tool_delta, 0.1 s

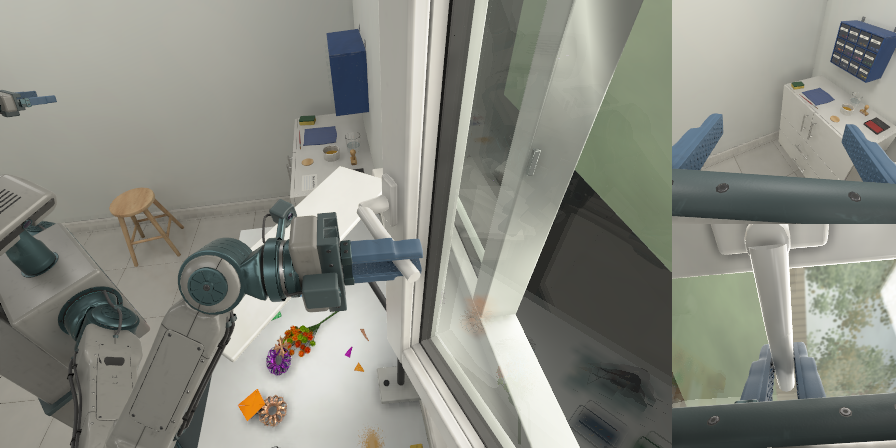R 47 301 260, 100 1 3, 1 -100 1, 17. L -990 391 1125, 48 29 83, 87 0 -50, 110. Camera 1849, -8 68 73, 99 11 0

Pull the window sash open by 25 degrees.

R483501469500509501483 L500500499500500500500
